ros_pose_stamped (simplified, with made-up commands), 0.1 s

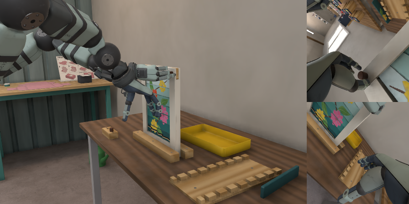R 501 -234 220, 0 0 -100, 100 0 0, 81, tips 13 -10 103, 18 89 104, 3 90 105, -11 90 102. L 679 -120 318, 100 0 0, 0 100 1, 17, tips 13 -18 105, 13 -60 106, 6 -36 62, -8 -34 55. Base. Camera 163 -909 422, 48 85 -21, 87 -50 -3
right_pose: {position: {x: 0.5012, y: -0.2344, z: 0.2200}, orientation: {x: -0.707, y: -0.707, z: 0.000, w: 0.001}}
right_gripper: {position: 0.0806}
right_thumb: {thumb_x: 0.0125, thumb_y: -0.0103, thumb_z: 0.1033}
right_index: {index_x: 0.0178, index_y: 0.0890, index_z: 0.1043}
right_middle: {middle_x: 0.0033, middle_y: 0.0896, middle_z: 0.1053}
right_ring: {ring_x: -0.0106, ring_y: 0.0899, ring_z: 0.1022}
left_pose: {position: {x: 0.6786, y: -0.1198, z: 0.3180}, orientation: {x: 0.002, y: 0.708, z: 0.002, w: 0.706}}
left_gripper: {position: 0.0170}
left_thumb: {thumb_x: 0.0127, thumb_y: -0.0184, thumb_z: 0.1047}
left_index: {index_x: 0.0131, index_y: -0.0597, index_z: 0.1058}
left_middle: {middle_x: 0.0057, middle_y: -0.0363, middle_z: 0.0622}
left_ring: {ring_x: -0.0083, ring_y: -0.0336, ring_z: 0.0553}
base: {forward: 0.0000, left: 0.0000, turn_left: 0.000}

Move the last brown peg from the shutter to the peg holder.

right_pose: {position: {x: 0.5011, y: -0.2343, z: 0.2201}, orientation: {x: -0.707, y: -0.707, z: 0.001, w: 0.000}}
left_gripper: {position: 0.0085}
left_thumb: {thumb_x: 0.0127, thumb_y: -0.0238, thumb_z: 0.1047}
left_index: {index_x: 0.0131, index_y: -0.0545, index_z: 0.1057}
left_middle: {middle_x: 0.0057, middle_y: -0.0365, middle_z: 0.0615}
left_ring: {ring_x: -0.0083, ring_y: -0.0336, ring_z: 0.0554}
